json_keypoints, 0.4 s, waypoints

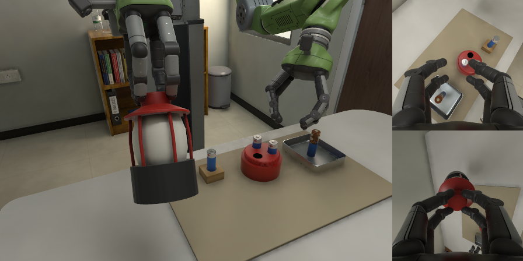R 636 -263 238, 53 -10 -85, -85 3 -53, 10, tips 20 -12 144, 18 14 145, -18 14 145, -18 -16 145. L 603 16 122, 35 -51 -79, -82 -57 0, 39, tips 18 28 147, 18 -28 147, -18 -26 146, -18 26 146. Base. Camera 966 -344 372, -80 34 -50, 40 92 -2
{"right": {"points": [573.3, -251.8, 339.6, 649.2, -263.8, 246.3, 623.4, -262.9, 230.1], "thumb": [20.2, -12.0, 143.9], "index": [18.4, 14.4, 144.5], "middle": [-18.4, 14.3, 144.9], "ring": [-18.4, -16.2, 145.2]}, "left": {"points": [561.2, 76.6, 217.0, 578.8, -0.9, 122.3, 627.7, 32.7, 122.5], "thumb": [18.4, 27.5, 146.6], "index": [18.4, -27.8, 146.6], "middle": [-18.4, -25.7, 146.4], "ring": [-18.4, 25.9, 146.5]}, "base": [0.0, 0.0, 0.000]}

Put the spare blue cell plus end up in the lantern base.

{"right": {"points": [573.1, -252.6, 339.7, 644.8, -264.4, 243.7, 627.8, -263.8, 233.1], "thumb": [18.2, 7.7, 133.5], "index": [18.4, -18.6, 124.5], "middle": [-18.4, -18.7, 124.7], "ring": [-18.4, 19.6, 124.2]}, "left": {"points": [535.9, -83.8, 205.2, 553.6, -161.5, 110.7, 602.3, -128.2, 110.8], "thumb": [18.4, 27.7, 146.6], "index": [18.4, -27.8, 147.0], "middle": [-18.4, -27.2, 146.3], "ring": [-18.4, 27.5, 146.4]}, "base": [0.1, -0.1, 0.000]}
